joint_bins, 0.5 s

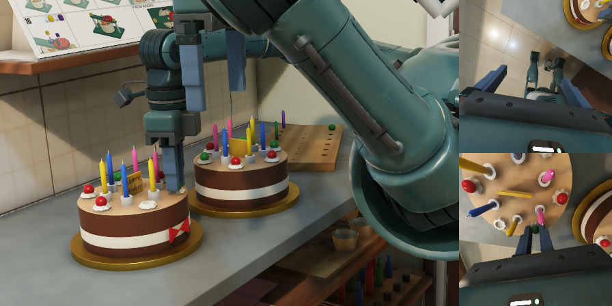R joints 105 14 -94 82 104 -92 58, 478 -17 103, 1 0 -100, 17 -99 0, 16. L joints 155 43 -111 110 141 -100 62, 307 173 287, 0 0 -100, 0 -100 0, 110. Torso joints 281. Base. Camera -16 891 427, 39 -88 -27, -92 -38 -6

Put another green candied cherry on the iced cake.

128 128 128 127 129 127 126 71 128 128 128 128 128 128 128 255 128 128 128 128
